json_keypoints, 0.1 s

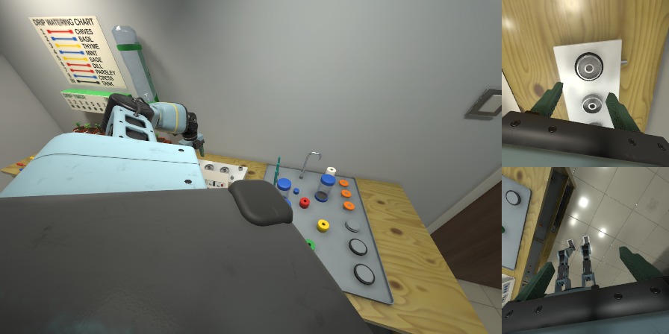R 325 -168 348, 0 0 -100, 0 -100 0, 110. L 141 824 96, 0 0 -100, 85 53 0, 74. Base. Head 66 39. Camera 116 78 606, 32 71 -63, 91 -41 0
{"right": {"points": [324.4, -168.1, 468.4, 325.0, -102.9, 348.5, 324.9, -232.9, 348.3]}, "left": {"points": [141.0, 824.4, 215.9, 180.6, 849.2, 95.9, 101.5, 799.2, 95.9]}, "base": [0.0, 0.0, 0.000], "head": [1.151, 0.686]}

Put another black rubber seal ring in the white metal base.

{"right": {"points": [324.6, -168.2, 468.2, 325.2, -102.9, 348.3, 325.1, -232.9, 348.0]}, "left": {"points": [171.0, 781.5, 229.0, 211.0, 805.0, 108.9, 130.7, 757.2, 109.2]}}
